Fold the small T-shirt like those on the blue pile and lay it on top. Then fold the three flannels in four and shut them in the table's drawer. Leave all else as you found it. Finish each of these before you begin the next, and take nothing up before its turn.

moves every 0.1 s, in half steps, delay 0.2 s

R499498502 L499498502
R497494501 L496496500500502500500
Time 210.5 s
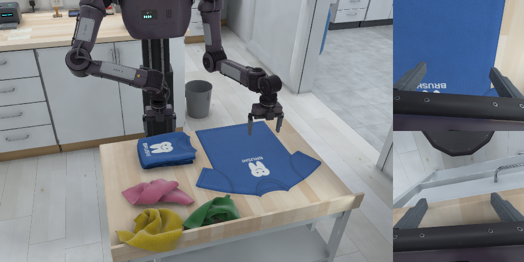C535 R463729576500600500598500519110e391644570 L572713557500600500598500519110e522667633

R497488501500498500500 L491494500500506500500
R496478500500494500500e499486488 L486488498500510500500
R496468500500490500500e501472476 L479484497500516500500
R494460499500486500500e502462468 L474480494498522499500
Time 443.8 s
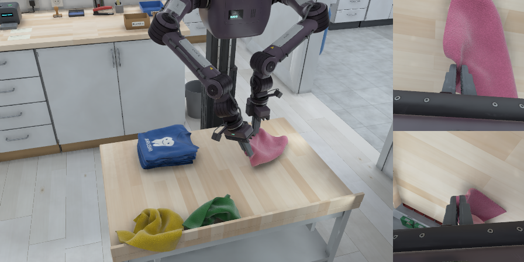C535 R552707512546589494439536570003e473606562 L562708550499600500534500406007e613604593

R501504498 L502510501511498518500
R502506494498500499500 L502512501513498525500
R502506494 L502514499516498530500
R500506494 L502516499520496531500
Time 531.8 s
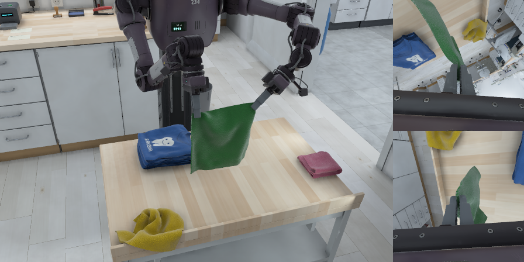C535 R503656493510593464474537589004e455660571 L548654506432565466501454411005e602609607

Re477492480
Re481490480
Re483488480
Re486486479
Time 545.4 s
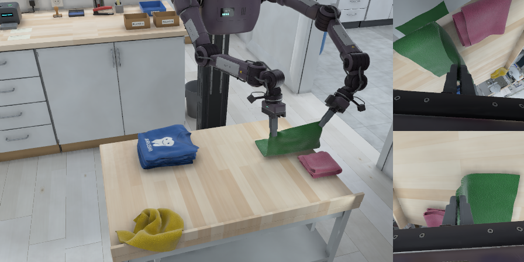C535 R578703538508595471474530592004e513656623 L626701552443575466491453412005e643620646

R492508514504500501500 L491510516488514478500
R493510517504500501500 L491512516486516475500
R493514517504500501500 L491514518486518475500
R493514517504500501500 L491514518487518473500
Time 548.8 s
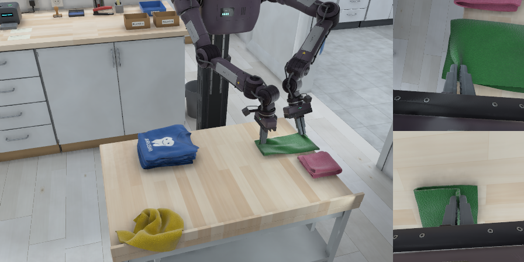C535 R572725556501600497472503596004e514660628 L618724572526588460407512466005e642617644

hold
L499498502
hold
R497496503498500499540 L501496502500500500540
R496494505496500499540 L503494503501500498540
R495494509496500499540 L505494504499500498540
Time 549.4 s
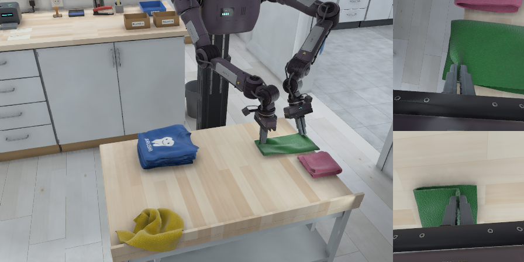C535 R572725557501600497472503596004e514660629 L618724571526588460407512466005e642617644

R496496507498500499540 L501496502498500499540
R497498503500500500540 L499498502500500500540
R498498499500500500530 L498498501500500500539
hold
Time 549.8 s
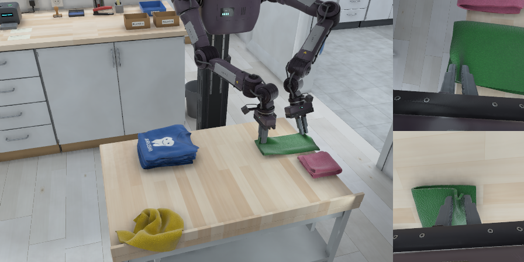C535 R572724558501600494472506596026e513662630 L619724572527587459407512466017e643616645

hold
R497496503 L498496501
R497488503497500497500 L499488502499502504500
R495480503493500496500 L501478502497506510500
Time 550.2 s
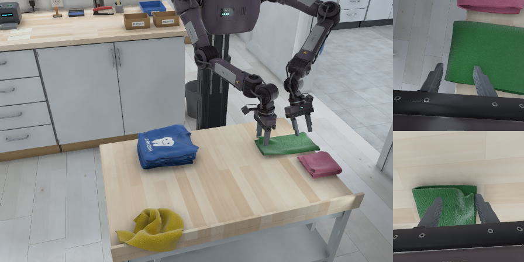C535 R572724557501600494472506596056e513662630 L619724572527587459407512466056e643616645

R495472503488500497500 L505468504496508515500
R498464501485500496500 L507464504494510519500
R496462499483500495500 L509464505494512521500
R494464498483500495484 L509470505494512521500
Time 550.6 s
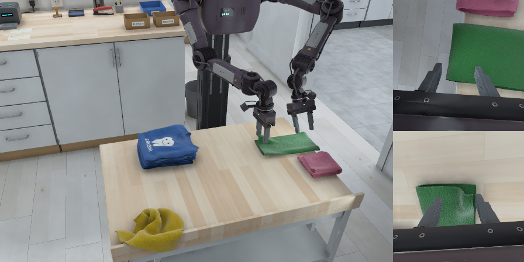C535 R572720558503599489472511595056e510665633 L620720572519588457405506469056e647613649

R488468497485500494500 L511476505495510524500
R485468494486500492500 L515480506497510526500
R480466490486500492500 L519482508498508529500
R474464490486498490500 L525484507499506531500
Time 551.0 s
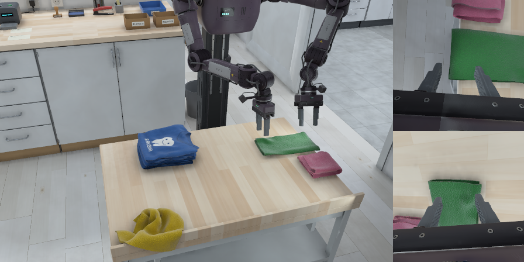C535 R571713557507597477473524593056e504668635 L623713573501588452403488477056e656610659

R470464489485498487500 L527484508501504532500
R468466489485496487500 L527484508503502532500
R467468486487496488500 L526486510505502533500
R470470487487496488500 L526488510504502530500
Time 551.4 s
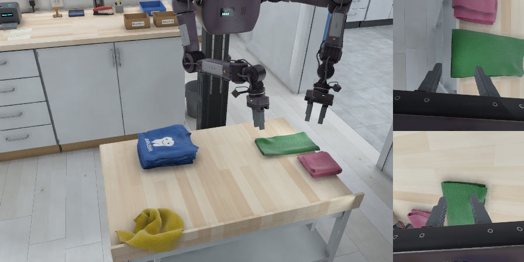C535 R565704554516592465474538589040e496672641 L629710574476585453409464482056e662610670

R474474490489496488500 L523486507503500526500
R477480493492498491500 L517488507504500522500
R483486495495498494500 L511494505504500516500
R488490497497498497500 L505496504504500509500
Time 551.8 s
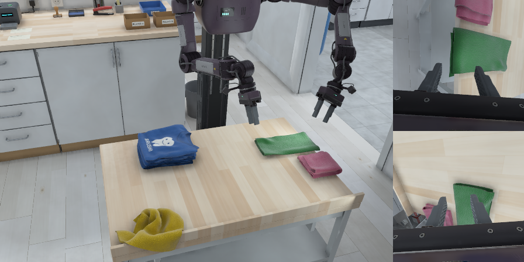C535 R559698551525587458475548584040e494675646 L635707576458579455418445481056e663611673

L501496502
hold
hold
hold
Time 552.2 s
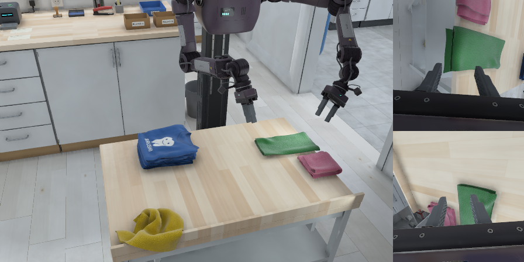C535 R558697551527586456476550583040e494675647 L636707576453577457422441480056e662612672

hold
hold
R498500499
hold
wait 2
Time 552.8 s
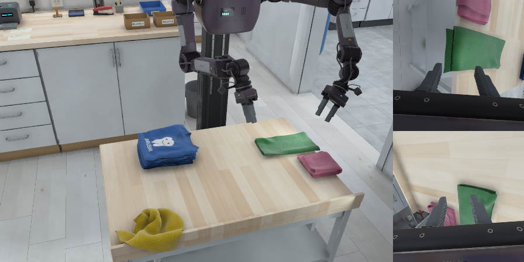C535 R558697550527586456475550583040e494675647 L636707576453577457422441480056e662612672

Re508502500 L498500501
R498496501 L498504501
Re508512494 L498512501e496512491
Re509522492 L498522501e498522493
Re511530491 L498530501e497532495
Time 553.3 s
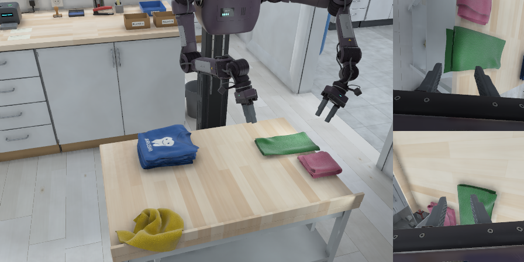C535 R558697551527586457476550583040e495675647 L636707576453577457422441480056e662612672

Re512530489 L498532501e497536495
Re512530489 L498532501e497538495
Re512528489 L498530501e497536495
Re512526489 L497528503e497534495
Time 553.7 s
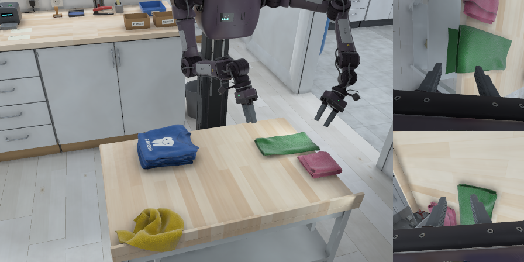C535 R558697550527586456476550583040e497681646 L636714576453577457422441480056e662618672

R498500501e509522490 L497524503e497528495
Re507514492 L498516501e497520495
L498506501
hold
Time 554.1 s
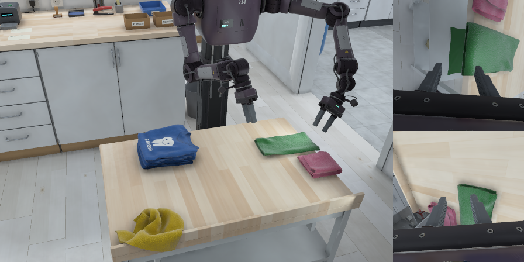C535 R558697550527586456476550583040e499688644 L636721576453577457422441480056e662626672

hold
hold
L498500501498500501496
L498502501496498505500
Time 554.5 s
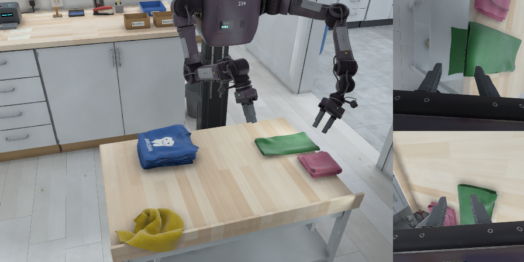C535 R558697550527586456476550583040e499688644 L636722576453577457422441480056e662626672

L496502501495496509500
L494504498494496513500
L492506498491494518500
L490506497489492522500
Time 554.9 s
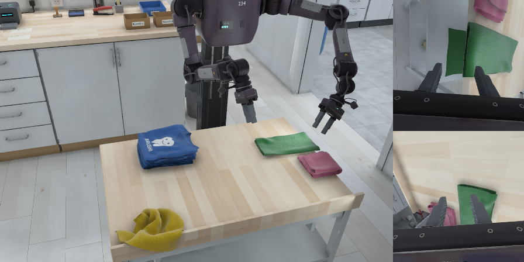C535 R558697550527586456475550583040e499688644 L636723576449572454426435480052e663628673

L492508500488490526500
L492508498488490528500
L492508498485490529500
L490508497485490529500
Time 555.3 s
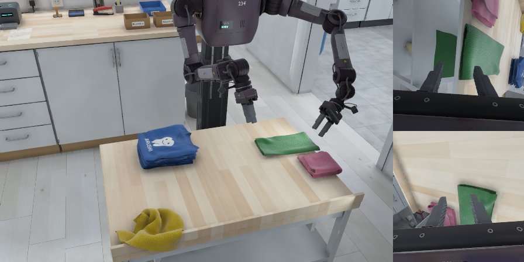C535 R558697550527586456475550583040e499688644 L634725575441560446439423481052e662634676

L490510499485488529500
L490508497485488529500
L492508498485490529500
L494508498486490527500
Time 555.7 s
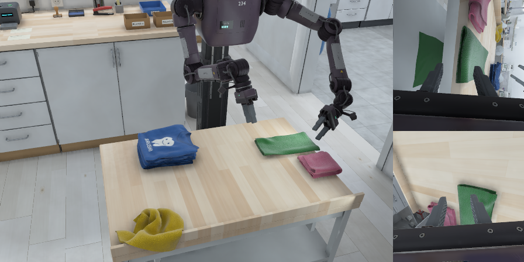C535 R558697550527586456476550583040e499688644 L633727574434537434462409487052e659647679

L494508500488490526500
L494506498489492524500
L496504499490492520500
L496504501491494516500
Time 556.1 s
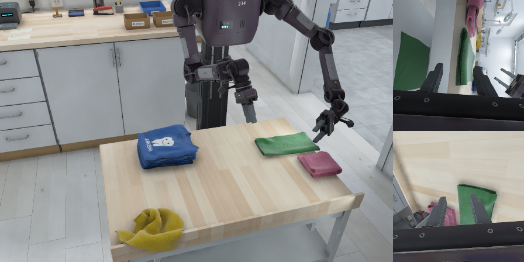C535 R558697550527586456476550583040e499688644 L632729574433519428479402493052e654657680

L498502501495496511500
L496500501498496508500
hold
L497498503
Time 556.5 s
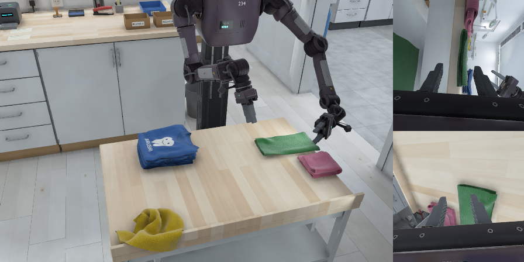C535 R558697550527586456476550583040e499688644 L632730573435509425490401497052e648665679

hold
hold
L493498496498500499497
L487496488
L479496479
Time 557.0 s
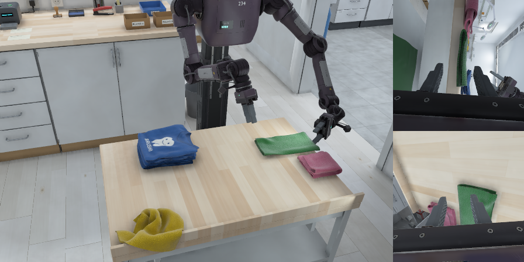C535 R558697550527586456475550583040e499688644 L632730574435508424491400497052e647666680

L474498474
L473498471
L475496472
L479496479
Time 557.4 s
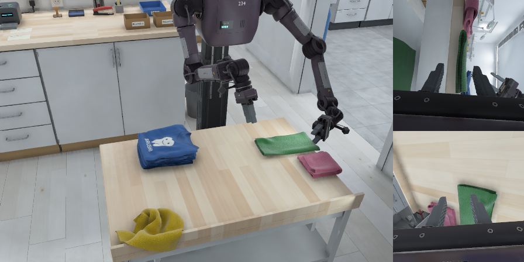C535 R558697550527586456476550583040e499688644 L628730568435507424491400498049e644667675

L484496485
L492496493500500500500
hold
hold
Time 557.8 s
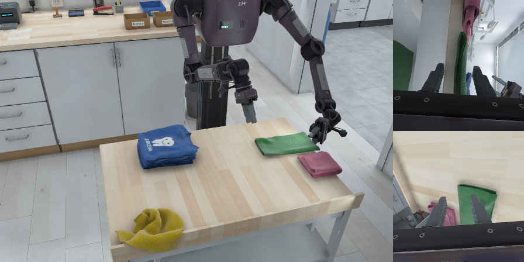C535 R558697550527586456476550583040e499688644 L624730564435507424491400498049e643668673

L498498501500500500460
L498496501500500500460
L498496501500500500460
hold
L498498501500500500465
hold
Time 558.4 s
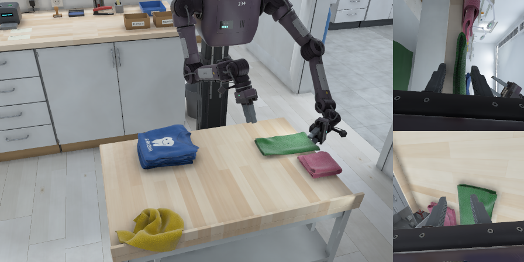C535 R558697550527586456475550583040e499688644 L624730564435507424492400498028e643668672

hold
hold
hold
hold
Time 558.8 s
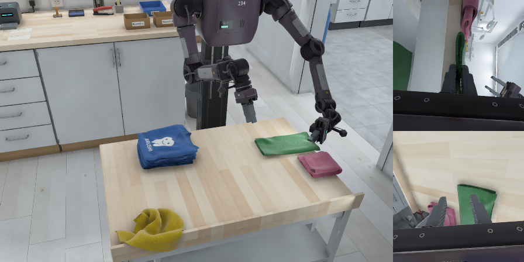C535 R558697551527586456475550583040e499688644 L624729564435506424492400499005e643668672

hold
L497504503
L497502503
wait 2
L497500503
